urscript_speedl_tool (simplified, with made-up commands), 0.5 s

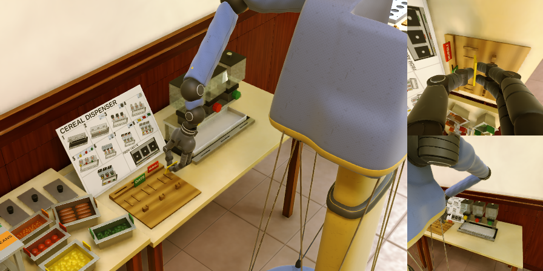R -114 1410 1673, -35 94 -2, 73 26 -63, 0, tips 0 -13 176, 15 10 178, -15 10 178. Base. Camera 1522, 1 60 80, 100 -1 0

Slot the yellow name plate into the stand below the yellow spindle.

speedl(in_tool([0.218, 0.037, -0.049, 0.04, -0.02, -0.02]), a=5)
rq_move(255)
set_thumb([0.000, 0.000, 0.000])
set_index([0.000, 0.000, 0.000])
set_middle([0.000, 0.000, 0.000])
set_base([0.000, 0.000, 0.000])
